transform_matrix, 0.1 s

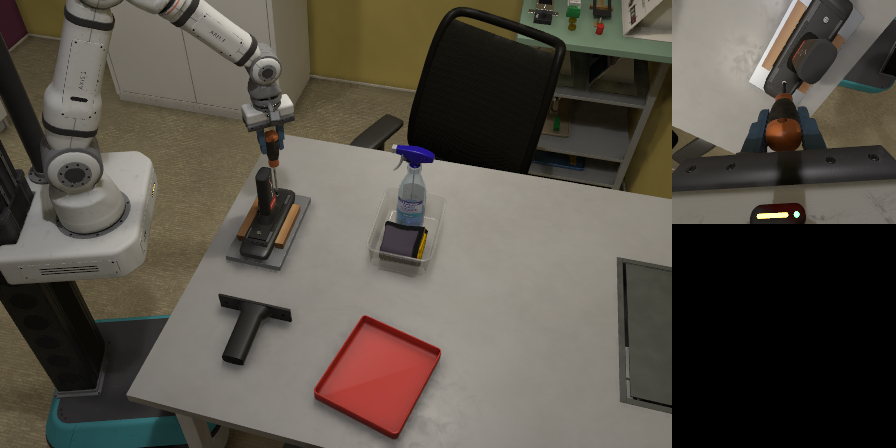R 471 133 223, 1 0 -100, -95 -31 -1, 32. Base. Camera 551 -1079 1199, 4 69 -72, 100 -7 -1
matrix: 0.313 -0.950 0.007 0.471 -0.950 -0.313 0.001 0.133 0.001 -0.007 -1.000 0.223; gripper: 0.032
base: 0.000 0.000 0.000

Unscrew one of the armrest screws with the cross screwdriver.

matrix: 0.734 -0.679 0.005 0.471 -0.679 -0.734 0.004 0.133 0.001 -0.007 -1.000 0.221; gripper: 0.022
